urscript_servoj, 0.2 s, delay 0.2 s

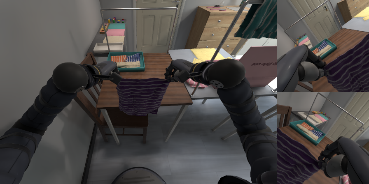R joints 40 41 -19 140 42 -94 44, 478 -164 1034, 30 21 -93, 93 17 34, 0, tips 16 44 122, 20 57 124, 4 54 124, -12 53 122, -27 55 110. L joints 53 29 -40 135 32 -97 53, 485 59 1034, 29 -22 -93, -91 22 -34, 0, tips 14 -42 126, 21 -51 126, 4 -49 126, -13 -47 121, -27 -49 110. Torso joints 637. Base. Head -4 48. Camera 129 -6 1347, 67 -5 -74, -7 -100 0
servoj([0.6911, 0.7138, -0.3372, 2.4363, 0.7389, -1.6328, 0.7715]) # right
rq_move(255) # right
set_thumb([0.016, 0.044, 0.122]) # right
set_index([0.020, 0.057, 0.124]) # right
set_middle([0.004, 0.054, 0.124]) # right
set_ring([-0.012, 0.053, 0.122]) # right
set_little([-0.027, 0.055, 0.110]) # right
servoj([0.9221, 0.4977, -0.7057, 2.3538, 0.5593, -1.6945, 0.9284]) # left
rq_move(255) # left
set_thumb([0.014, -0.042, 0.126]) # left
set_index([0.021, -0.051, 0.126]) # left
set_middle([0.004, -0.049, 0.126]) # left
set_ring([-0.013, -0.047, 0.121]) # left
set_little([-0.027, -0.049, 0.110]) # left
set_torso([0.637])
set_base([0.000, 0.000, 0.0000])
set_head([-0.0709, 0.8385])

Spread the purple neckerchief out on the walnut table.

set_thumb([0.017, 0.049, 0.120]) # right
set_index([0.020, 0.052, 0.123]) # right
set_middle([0.004, 0.054, 0.123]) # right
set_thumb([0.017, -0.061, 0.119]) # left
set_index([0.020, -0.039, 0.121]) # left
set_middle([0.005, -0.043, 0.123]) # left
set_ring([-0.013, -0.048, 0.121]) # left
set_little([-0.027, -0.048, 0.110]) # left
set_base([0.000, 0.000, -0.0004])
